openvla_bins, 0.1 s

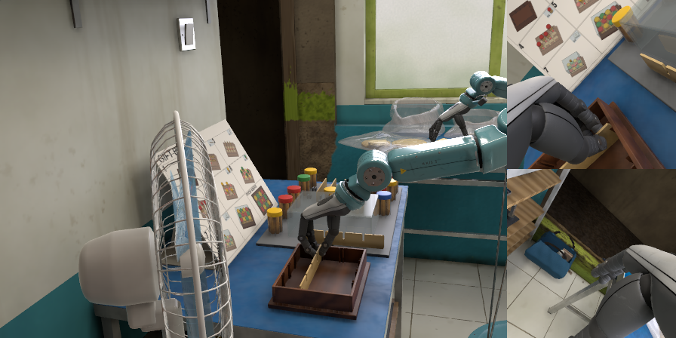R 705 -104 1760, 11 96 25, -90 -1 43, 96, tips 15 -12 123, 21 106 124, 4 106 125. L 141 175 1067, -2 96 26, 93 11 -35, 0, tips 15 -40 124, 21 -53 125, 4 -53 125. Base. Camera 1300, -6 -96 -28

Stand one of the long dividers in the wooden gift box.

128 128 128 128 128 128 255 128 128 128 128 128 128 128 128 128 128 129 128 128 128 128 0 128 128 128 128 128 128 128 128 128 128 128 128
